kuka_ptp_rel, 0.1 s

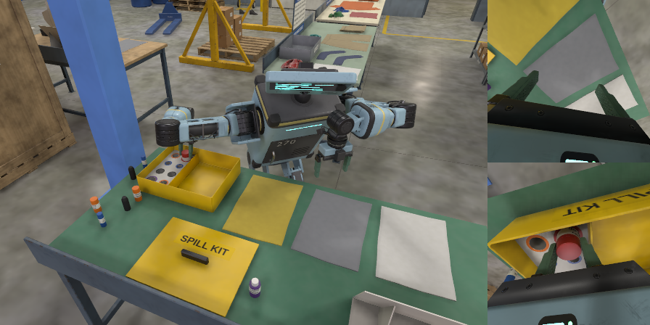R joints 150 70 71 134 93 87 13, -107 -500 76, 15 -13 -98, 63 77 0, 43. L joints 138 12 -85 97 -71 97 -94, 432 -7 248, 0 0 -100, 0 100 0, 110. Torso joints 372. Base. Camera 1257 -598 996, -77 23 -59, 29 96 -1

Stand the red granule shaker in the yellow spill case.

R: PTP_REL {A1 0.30, A2 0.23, A3 0.63, A4 0.07, A5 0.65, A6 -0.65, A7 -0.37}
R: GRIP(37.3)
